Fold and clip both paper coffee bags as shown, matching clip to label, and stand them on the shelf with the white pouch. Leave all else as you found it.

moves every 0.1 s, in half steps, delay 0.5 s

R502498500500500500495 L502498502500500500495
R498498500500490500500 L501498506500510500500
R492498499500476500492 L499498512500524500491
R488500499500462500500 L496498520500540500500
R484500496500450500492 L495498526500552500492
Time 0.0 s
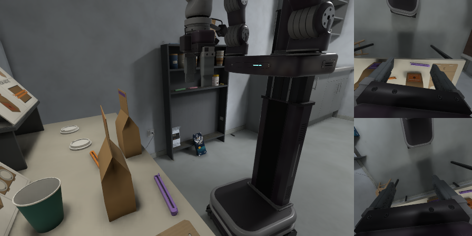C520 R526516461501600500535500406093e556399482 L515516370500600500536500407094e565414391

R482498496500444502500 L494498530500556500500
R482498496500444502492 L494498530500556502492
R482498496500444500500 L496498530500558502500
R480498496500444500492 L497498528500558500492
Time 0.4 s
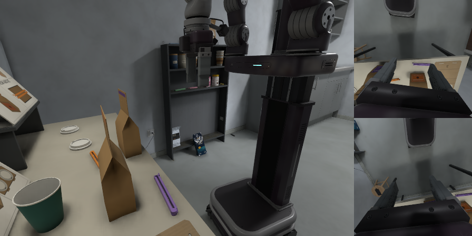C520 R524516461501600501551500414081e555399482 L514516372501600500519500402081e564414392

R480498496500444502500 L495500528500558500500
R482498496500444502492 L494500530500558500492
R482498496500444500500 L496498530500558500500
R482498496500444500492 L497498528500558500492
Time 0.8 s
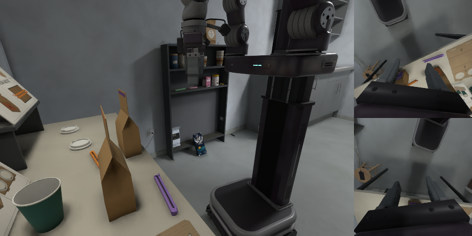C520 R519516459501600500585500448057e553400481 L513516379500600500470500405057e564413395

R482500496500444502500 L495498528500556500500
R482498496500444502495 L494498530500556500495
R484498496500450500500 L495498526500552500500
R486498496500458500500 L495498522502544500500
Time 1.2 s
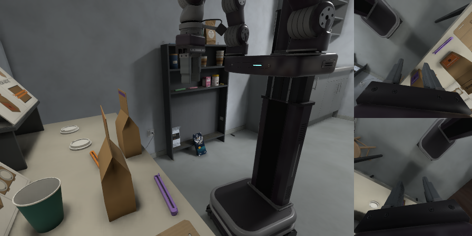C520 R515516458501600500599499488041e550402480 L511516385500600500431500427041e563413398

R492498497500474502500 L498498514502528500500
R498498500500490502500
R502498500500498500500
hold
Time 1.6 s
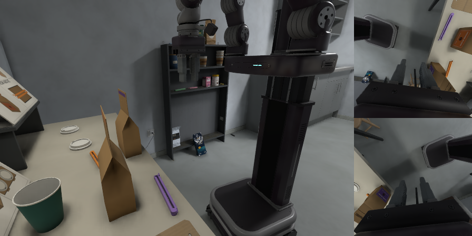C520 R511516457501600500596499528036e548403479 L509516391500600500408500461036e562413401

hold
hold
hold
R504498502 L504498502
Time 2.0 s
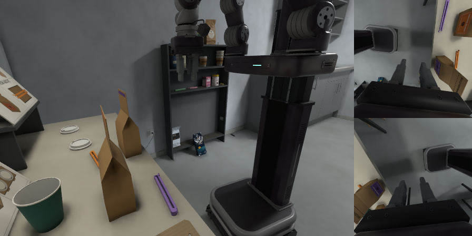C520 R510516457500600500593500536036e547403479 L509516392500600501405500469036e562413402

hold
R504498500
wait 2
B501500500
B506501502
B514502504
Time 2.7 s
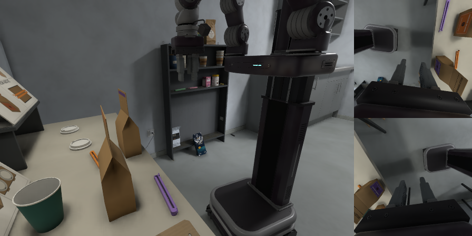C520 R510516457500600500593500536036e547403479 L509516392500600501405500469036e562413402

B523504506
L497502496 B533505509
B541506511
B548508513
B553509514
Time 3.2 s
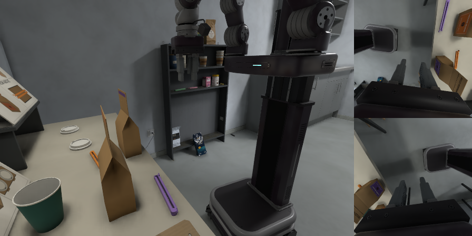C520 R509515456500600500593500536036e544403477 L509515391500600500405500468036e560413400

B557509515
B560510516
B561511517
B561510517
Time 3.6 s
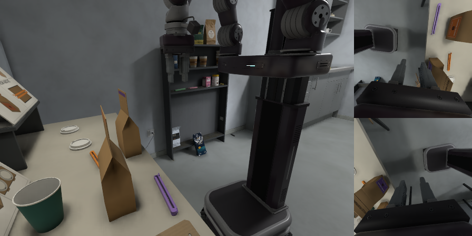C520 R495516445500600500592500539036e529403466 L497516380500600500406500465036e547413390

B559509516
B556509515
B551509514
B545507512
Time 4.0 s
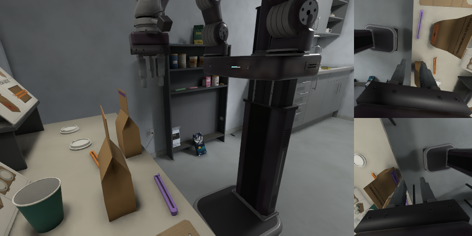C520 R474516426500600500590500543036e506403448 L478516361500600500408500461036e528413373

B537506510
B529505508
B521503506
B511501503
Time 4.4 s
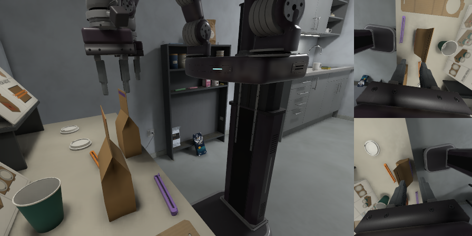C520 R451516404500600500588500548036e486403431 L459516339500600501410500456036e511413356

hold
hold
hold
hold
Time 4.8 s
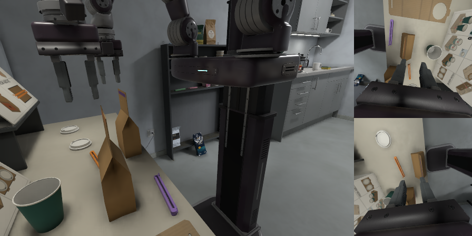C520 R441516392500600500586499550036e475403421 L451516328500600501411501454036e502413347

hold
hold
hold
hold
